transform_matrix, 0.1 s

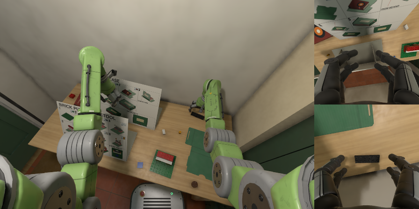R 586 -288 80, 0 0 -100, 46 89 0, 104, tips 18 -60 147, 18 60 146, -18 60 147, -18 -60 147. L 521 237 306, 0 0 -100, -49 -87 0, 41, tips 19 28 146, 18 -29 147, -18 -28 146, -18 28 146. Base. Head 0 55. Camera 105 0 864, 57 0 -82, 0 -100 0
right matrix: -0.886 0.463 -0.001 0.586 0.463 0.886 0.001 -0.288 0.002 0.000 -1.000 0.080; gripper: 0.104; thumb: 0.018 -0.060 0.147; index: 0.018 0.060 0.146; middle: -0.018 0.060 0.147; ring: -0.018 -0.060 0.147
left matrix: 0.872 -0.489 0.001 0.521 -0.489 -0.872 0.004 0.237 -0.001 -0.004 -1.000 0.306; gripper: 0.041; thumb: 0.019 0.028 0.146; index: 0.018 -0.029 0.147; middle: -0.018 -0.028 0.146; ring: -0.018 0.028 0.146
base: 0.000 0.000 0.000
head: 0.000 0.961

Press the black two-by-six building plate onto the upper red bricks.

right matrix: -0.886 0.463 0.003 0.586 0.463 0.886 0.000 -0.287 -0.003 0.002 -1.000 0.076; gripper: 0.105; thumb: 0.018 -0.060 0.146; index: 0.018 0.060 0.147; middle: -0.018 0.061 0.146; ring: -0.018 -0.061 0.147
left matrix: 0.872 -0.489 0.001 0.521 -0.489 -0.872 0.003 0.237 -0.001 -0.004 -1.000 0.306; index: 0.018 -0.029 0.146
head: 0.002 0.960
